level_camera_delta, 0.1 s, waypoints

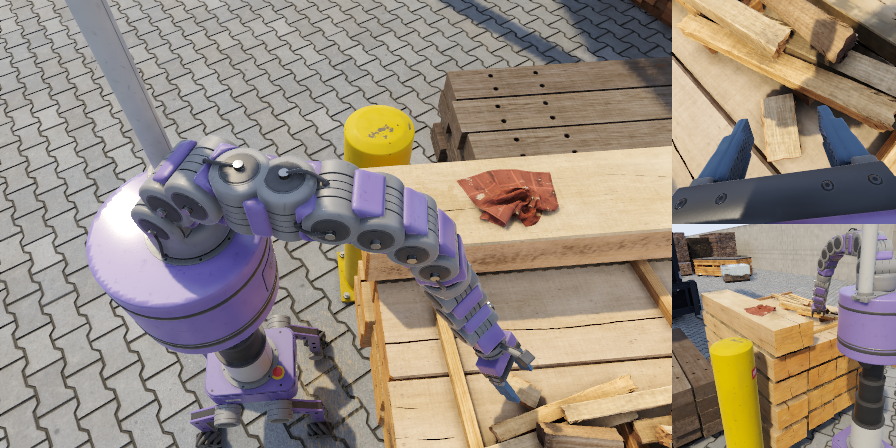R 389 1049 277, 58 72 -37, -54 0 -84, 70. Base. Camera 1978, -1 83 56, 100 2 0

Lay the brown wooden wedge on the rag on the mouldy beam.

R500501503500499500500 B500500500
